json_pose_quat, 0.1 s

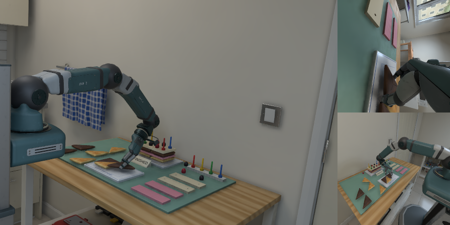R 526 61 46, -40 42 -81, -73 -68 1, 33, tips 16 13 125, 15 80 126, 6 44 71. Base. Camera -469 -996 572, 76 63 -19, 65 -75 10
{"arm": {"position": [0.526, 0.061, 0.046], "rotation": [0.118, -0.872, 0.382, 0.282], "gripper": 0.033, "thumb": [0.016, 0.013, 0.125], "index": [0.015, 0.080, 0.126], "middle": [0.006, 0.044, 0.071]}, "base": [0.000, 0.000, 0.000]}

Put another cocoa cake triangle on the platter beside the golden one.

{"arm": {"position": [0.526, 0.061, 0.039], "rotation": [0.119, -0.872, 0.382, 0.281], "gripper": 0.031, "thumb": [0.015, 0.015, 0.125], "index": [0.015, 0.076, 0.126], "middle": [0.006, 0.044, 0.072]}}
